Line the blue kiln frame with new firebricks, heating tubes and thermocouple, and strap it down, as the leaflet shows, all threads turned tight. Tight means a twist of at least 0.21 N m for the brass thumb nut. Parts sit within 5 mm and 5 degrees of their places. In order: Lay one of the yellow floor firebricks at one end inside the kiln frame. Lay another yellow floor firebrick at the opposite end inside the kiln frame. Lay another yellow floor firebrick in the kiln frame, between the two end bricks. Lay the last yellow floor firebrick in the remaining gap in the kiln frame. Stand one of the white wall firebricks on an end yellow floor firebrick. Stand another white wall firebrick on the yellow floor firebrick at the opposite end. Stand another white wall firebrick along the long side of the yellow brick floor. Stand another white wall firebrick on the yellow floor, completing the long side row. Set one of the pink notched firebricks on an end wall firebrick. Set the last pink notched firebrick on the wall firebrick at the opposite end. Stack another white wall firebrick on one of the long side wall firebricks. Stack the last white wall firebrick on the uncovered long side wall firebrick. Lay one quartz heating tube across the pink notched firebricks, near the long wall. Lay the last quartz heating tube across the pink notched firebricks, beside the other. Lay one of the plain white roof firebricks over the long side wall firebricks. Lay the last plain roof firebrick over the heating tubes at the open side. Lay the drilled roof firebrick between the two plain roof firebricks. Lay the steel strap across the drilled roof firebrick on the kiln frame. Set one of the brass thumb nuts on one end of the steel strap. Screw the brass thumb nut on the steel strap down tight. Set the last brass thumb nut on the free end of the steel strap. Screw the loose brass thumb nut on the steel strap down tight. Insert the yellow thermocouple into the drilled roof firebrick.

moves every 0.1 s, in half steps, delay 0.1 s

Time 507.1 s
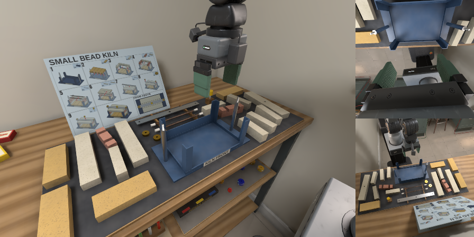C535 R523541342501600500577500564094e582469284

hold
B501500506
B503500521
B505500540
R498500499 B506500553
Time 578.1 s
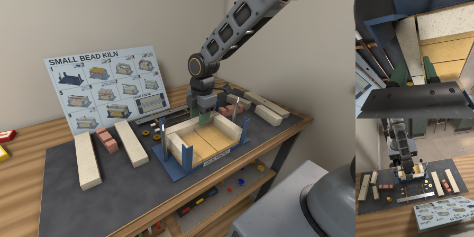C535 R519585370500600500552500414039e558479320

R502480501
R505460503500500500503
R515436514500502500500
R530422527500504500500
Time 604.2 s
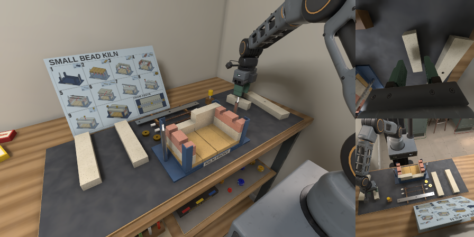C535 R574585422500600499577500564042e578496348

hold
R500514500
R498530499
R498538499
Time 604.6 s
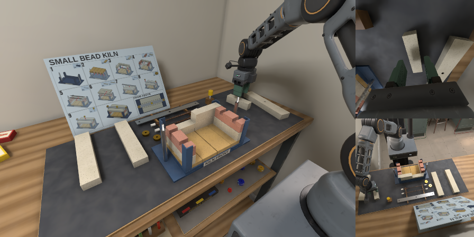C535 R574587422501600499577500564042e578497349

R500536500
R500526500
R500514500502500501473
R501506498
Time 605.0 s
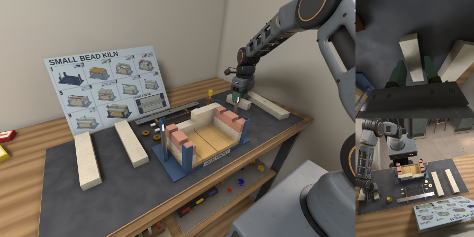C535 R573593422501600499577500564042e578499350

R501502498
hold
hold
hold
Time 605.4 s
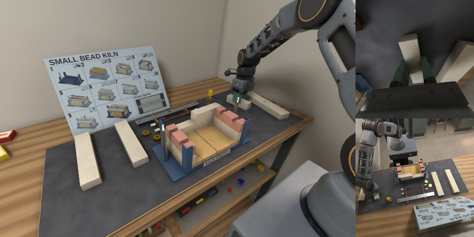C535 R574594422500600500577500564029e578499350

R500496500
R500478500
R495456497500498500500
R480434483500490500500
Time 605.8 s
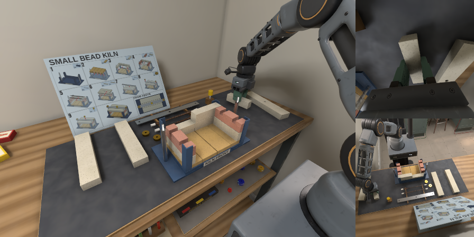C535 R573589422500600500577500564029e578497349

R460420465498478499500
R444418449498468499500
R433428440500462500500
R427438434500458500500
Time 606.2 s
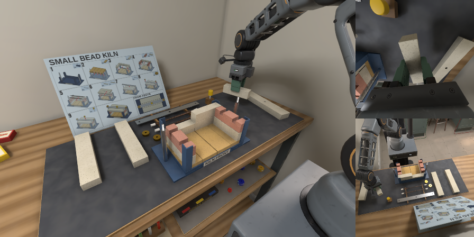C535 R562572412501600500561499580029e574485337

R424446432498456499500
R422452431497454501500
R420456430499454502500
R419460429500454500500
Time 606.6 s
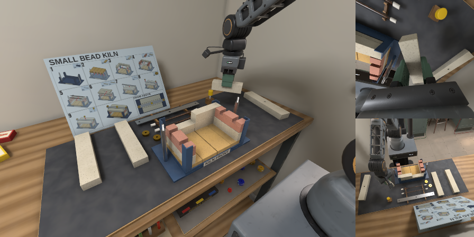C535 R545562397501600500531500595029e570477324

R418464426500454500500
R418468426497454501500
R416472425497452501500
R416478425500452500500
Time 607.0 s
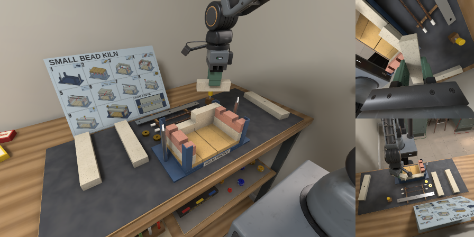C535 R527554381501600500496500600029e567474313

R414484424500452500500
R414494424499452502500
R417508428499452502500
R430528441500460500500
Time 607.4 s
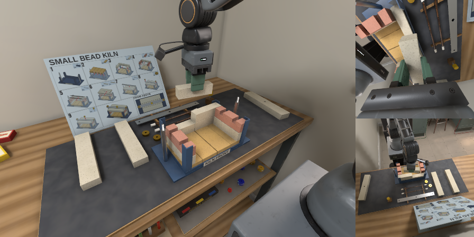C535 R509553365501600501461500592029e563473308

R449546456498470499500
R472550477497484501500
R491544492
R500526500
